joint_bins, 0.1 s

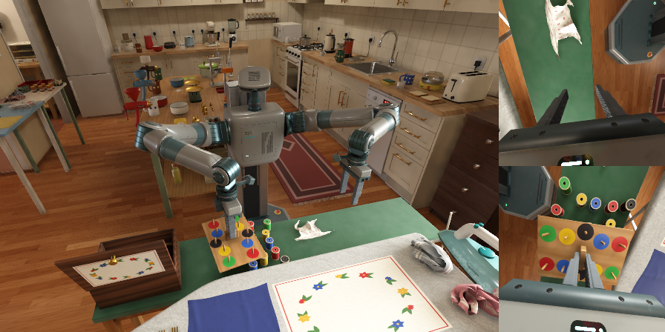R joints 122 38 -118 91 -66 83 -52, 645 -265 922, 1 0 -100, 99 12 1, 13. L joints 112 45 -100 105 106 -91 -29, 577 248 911, -1 0 -100, -100 -3 1, 69. Torso joints 524. Base. Camera 1322 -366 1633, -82 21 -54, 27 96 -3

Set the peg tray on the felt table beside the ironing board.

126 125 130 127 128 128 122 13 128 128 128 128 128 128 128 138 128 128 128 128
